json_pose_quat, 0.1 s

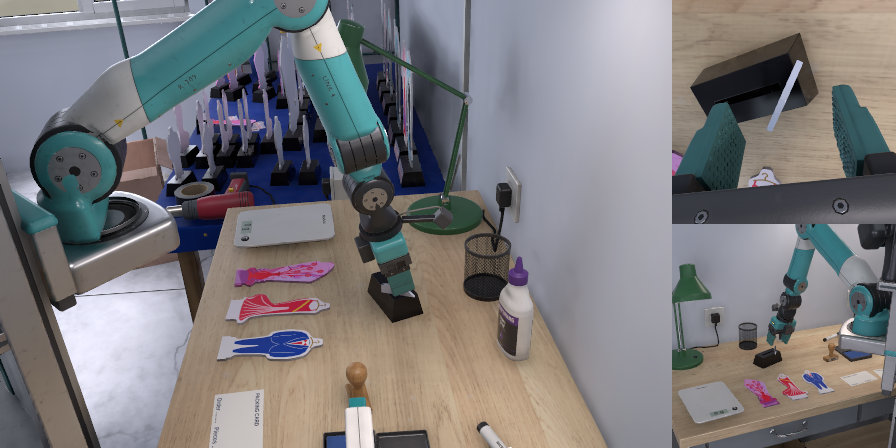R 615 -317 92, 28 -4 -96, -57 -81 -13, 62. Camera -86 -912 686, 61 64 -47, 69 -72 -7
{"arm": {"position": [0.615, -0.317, 0.092], "rotation": [0.026, -0.942, 0.305, -0.139], "gripper": 0.062}}

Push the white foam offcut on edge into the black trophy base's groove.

{"arm": {"position": [0.617, -0.316, 0.091], "rotation": [0.021, -0.920, 0.377, -0.102], "gripper": 0.058}}
